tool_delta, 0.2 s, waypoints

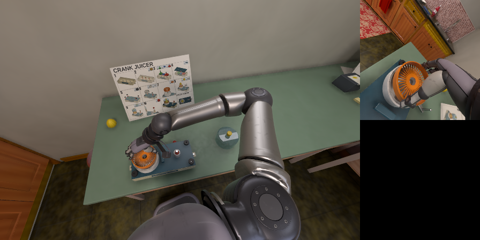R -151 515 185, -1 100 -4, -98 -2 -21, 81, tips 13 -15 101, 18 93 103, 3 92 104, -10 87 103. Base. Head -22 55. Camera 641, 0 82 57, 100 0 0

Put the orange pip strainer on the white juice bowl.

R500500506499501500499t498508502i499488504m500494501r500497501 E500500
